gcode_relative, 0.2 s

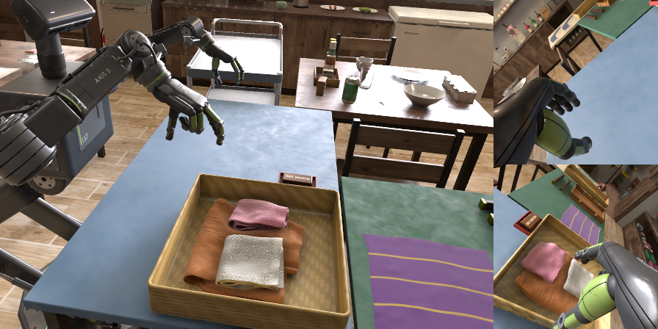R 444 -190 255, 9 0 -100, 99 -7 9, 96, tips 15 -12 123, 24 105 124, 7 106 126, -10 40 66, -22 39 60. L 432 396 180, 20 -2 -98, -97 13 -20, 51, tips 15 -14 124, 21 -79 125, 4 -80 125, -13 -81 121, -28 -83 109. Base. Camera 629 -959 667, -7 85 -52, 99 11 5

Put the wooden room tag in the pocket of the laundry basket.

M2
